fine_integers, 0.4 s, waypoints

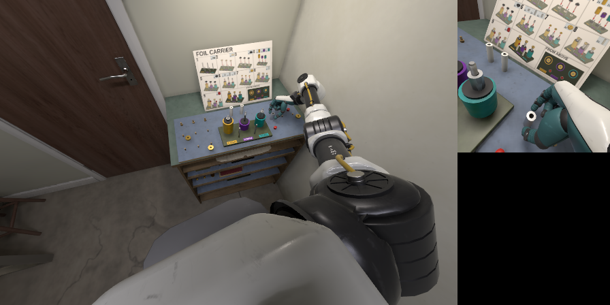R 516 -518 48, -3 37 -93, 100 9 0, 19, tips 15 23 125, 15 70 126, 7 44 74, -10 40 66, -21 39 59. Base. Camera 58 -35 672, 47 -22 -86, -42 -91 0
51634,-51777,4781,-19167,-20879,-3734,1900,1500,2298,12454,1480,7029,12567,652,4366,7417,-960,4005,6591,-2145,3906,5945,0,0,0

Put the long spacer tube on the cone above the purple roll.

51484,-51697,4826,-19188,-20898,-3734,1884,1510,2306,12456,1468,6999,12566,644,4401,7412,-968,4073,6511,-2057,3905,5873,16,-6,-7
